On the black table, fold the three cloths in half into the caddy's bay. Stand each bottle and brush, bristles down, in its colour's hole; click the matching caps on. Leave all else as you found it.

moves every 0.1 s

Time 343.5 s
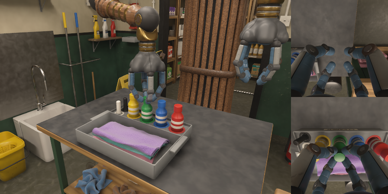C522 R504569431500600500519500402022t500479678i521500678m500521678r479499678e448477517 L591541409500600500598500519040t500530679i530500679m500470678r470500679e693467426

R500507502
R500508502
R499510502
R499511502t500521487i469500480m500469479r531501480
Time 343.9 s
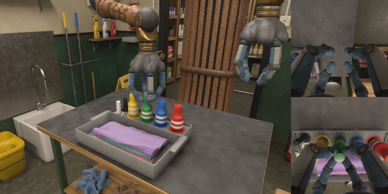C522 R504569430500600500519500402022t500479678i521500678m500521678r479499678e448477517 L591541409500600500598500519040t500530679i530500679m500470678r470500679e693467426

R500512502
R500512502
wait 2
R500508502
R500505503
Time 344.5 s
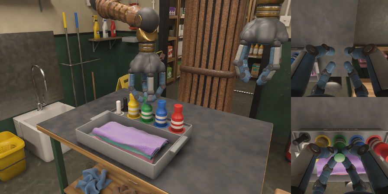C522 R504569430500600500519500402022t500479678i521500678m500521678r479499678e448477516 L591541409500600500598500519040t500530679i530500679m500470678r470500679e693467426

R500502503
R500499502
R500496502
R500494502
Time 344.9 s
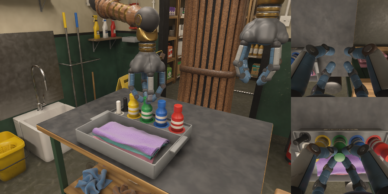C522 R504569430500600500519500402022t500479678i521500678m500521678r479499678e448477517 L591542408500600500598500519040t500530679i530500679m500470678r470500679e693467426

R500494502
hold
hold
hold
R500500501
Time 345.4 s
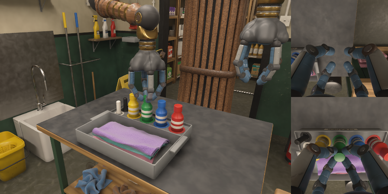C522 R504567431500600500519500402022t500479678i521500678m500521678r479499678e448477517 L591541408500600500598500519040t500530679i530500679m500470678r470500679e694467426

R500502501
R500503502
R499503502
hold
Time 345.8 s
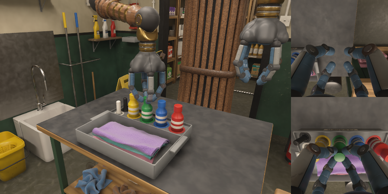C522 R504569431500600500519500402022t500479678i521500678m500521678r479499678e448477517 L591541408500600500598500519040t500530679i530500679m500470678r470500679e694467426

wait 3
Rt500516491i476500486m500476486r524501486
Rt500506497i491500496m500491496r509500496
Rt500499500i501500500m500501500r499500500
Rt500499500
Rt500498499i501500499m500501499r499500499
Rt500498499i502500499m500501499r498500499
Rt500494500i506500500m500505500r494500500
